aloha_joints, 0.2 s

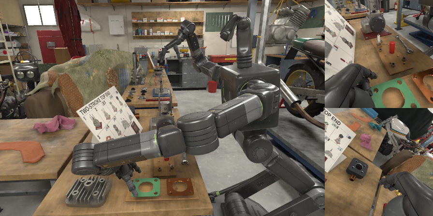R joints 108 73 -41 112 -88 115 -144, 366 -371 378, 0 0 -100, 100 0 0, 96, tips 15 -12 123, 21 106 124, 4 106 125, -13 107 122, -28 104 102. L joints 93 43 -103 44 139 -102 -77, 486 345 45, -52 -3 -86, -5 100 0, 71, tips 15 12 123, 15 -104 124, 6 -43 74, -10 -40 66, -21 -39 60. Torso joints 205. Base. Camera 370 893 499, 4 -94 -33, -100 -4 -2
[1.621, 0.756, -1.797, 0.762, 2.425, -1.785, -1.346, 0.74, 0.015, 0.012, 0.123, 0.015, -0.104, 0.124, 0.006, -0.043, 0.074, -0.010, -0.040, 0.066, -0.021, -0.039, 0.060, 1.891, 1.279, -0.719, 1.961, -1.535, 1.999, -2.508, 1.00, 0.015, -0.012, 0.123, 0.021, 0.106, 0.124, 0.004, 0.106, 0.125, -0.013, 0.107, 0.122, -0.028, 0.104, 0.102, 0.205, 0.000, 0.000, 0.000]

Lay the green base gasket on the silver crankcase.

[1.602, 0.762, -1.794, 0.769, 2.420, -1.771, -1.357, 0.74, 0.015, 0.012, 0.123, 0.015, -0.106, 0.124, 0.006, -0.043, 0.074, -0.010, -0.040, 0.066, -0.021, -0.040, 0.059, 1.891, 1.278, -0.719, 1.961, -1.535, 1.999, -2.507, 1.00, 0.015, -0.012, 0.123, 0.021, 0.106, 0.124, 0.004, 0.106, 0.125, -0.013, 0.107, 0.122, -0.028, 0.104, 0.102, 0.205, 0.000, 0.000, 0.000]
